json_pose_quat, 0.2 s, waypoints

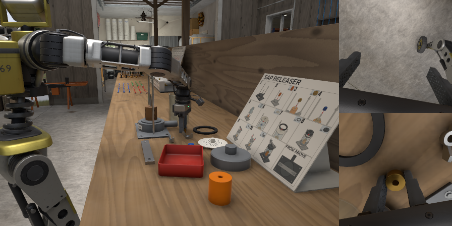R 548 -261 13, 0 0 -100, -90 -44 0, 29. L 160 553 252, 0 0 -100, 0 -100 0, 110. Base. Camera -244 -986 342, 68 70 -23, 71 -70 -1
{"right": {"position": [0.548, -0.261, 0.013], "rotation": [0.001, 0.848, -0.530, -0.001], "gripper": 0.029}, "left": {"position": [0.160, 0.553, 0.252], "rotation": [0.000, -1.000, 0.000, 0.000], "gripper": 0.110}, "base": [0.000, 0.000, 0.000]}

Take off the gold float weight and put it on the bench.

{"right": {"position": [0.548, -0.262, 0.013], "gripper": 0.045}}
